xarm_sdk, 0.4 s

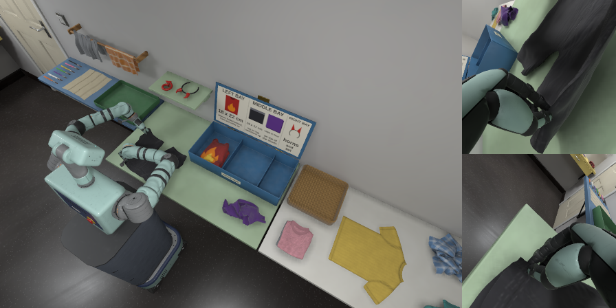R 319 222 47, 0 1 -100, 11 99 1, 0, tips 13 38 102, 17 47 105, 3 44 104. L 539 255 69, 16 -4 -99, 11 99 -3, 0, tips 14 -36 102, 17 -48 105, 3 -42 103. Base. Camera -83 -767 1385, 48 28 -83, 51 -86 1
right.set_servo_cartesian([318.6, 221.6, 47.1, 179.6, -0.1, 173.5])
right.set_gripper_position(0)
right.move_thumb(13.1, 37.9, 102.0)
right.move_index(16.6, 47.1, 104.9)
right.move_middle(2.7, 44.1, 103.7)
left.set_servo_cartesian([539.4, 254.6, 69.3, -178.5, 9.3, 174.1])
left.set_gripper_position(0)
left.move_thumb(14.3, -36.4, 102.5)
left.move_index(17.3, -47.5, 105.2)
left.move_middle(2.8, -42.1, 102.7)
base.move(0.0, 0.0, 0.0)

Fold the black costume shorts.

right.set_servo_cartesian([317.1, 201.0, 66.4, 175.2, -0.3, 173.5])
right.move_thumb(17.0, 61.2, 88.8)
right.move_index(16.7, 27.5, 95.5)
right.move_middle(3.7, 36.9, 99.8)
left.set_servo_cartesian([535.7, 220.1, 101.7, -180.5, 10.0, 173.8])
left.move_thumb(16.3, -61.3, 88.3)
left.move_index(16.3, -26.7, 95.0)
left.move_middle(3.7, -36.4, 99.6)
base.move(0.0, 0.2, 0.0)
